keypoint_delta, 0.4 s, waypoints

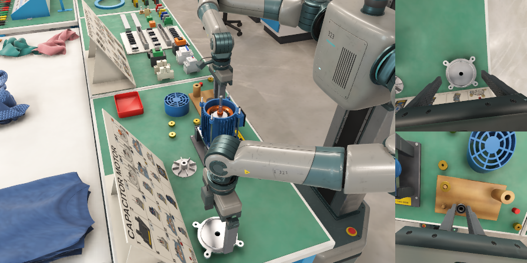R 88 775 1063, 0 100 0, -32 0 95, 31. L 57 743 476, -1 100 0, 32 0 -95, 123. Base. Camera 1621, 0 66 75, 100 0 0

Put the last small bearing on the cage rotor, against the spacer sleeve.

R497375446498500506502500495 L500500500 B500500500
